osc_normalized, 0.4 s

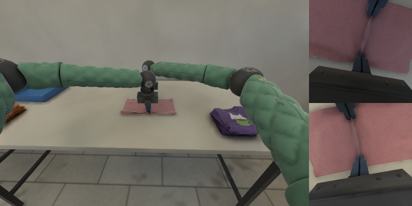R 876 2 16, -21 1 -98, 5 100 0, 2. L 757 9 15, 18 -1 -98, -4 -100 0, 2. Base. Camera 153 -3 442, 85 -3 -53, -4 -100 0

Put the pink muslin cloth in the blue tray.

[0.005, 0.003, 0.054, 0.000, 0.000, 0.000, 1.00, 0.003, 0.000, 0.055, 0.000, 0.000, 0.000, 0.99, 0.000, 0.000, 0.000]
